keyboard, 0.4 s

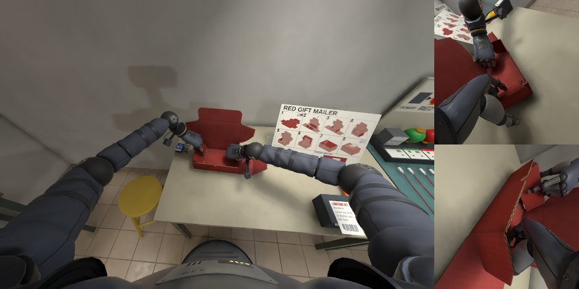R 97 653 457, 23 87 44, -96 12 27, 0, tips 21 34 107, 20 47 104, 6 46 63, -10 45 57, -22 42 50. L -116 602 449, -10 100 1, -99 -10 10, 47, tips 15 -5 126, 16 -90 127, 6 -44 67, -10 -41 60, -21 -40 55. Base. Head 0 50. Camera 1442, 0 76 64, 100 0 0

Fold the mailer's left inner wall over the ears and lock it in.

L> d5 f3 e1 l5 x11 thumb 0 -6 0 index 0 6 0 middle 0 -1 -1 ring 0 -1 -2 little 0 -1 -2
